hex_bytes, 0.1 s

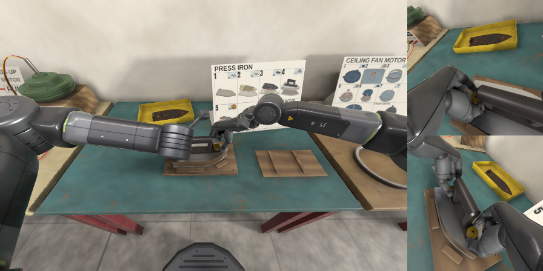R 52 408 326, -20 95 -22, -75 0 66, 8, tips 16 31 124, 15 65 125, 6 43 70, -10 40 62, -21 39 56. L -84 408 316, 20 96 21, 71 0 -70, 12, tips 15 -29 124, 15 -67 125, 7 -44 74, -10 -40 66, -21 -39 60. Base. Head 0 37. Camera 480, 0 73 68, 100 0 0

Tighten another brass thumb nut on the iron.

8078028037927F3987FFF8008008008008008008008007F38008008008008008007F77FB7FE744800A74FFF8027D07EB8078347EE8008008007FF7FF7F38068007F3800800800800800
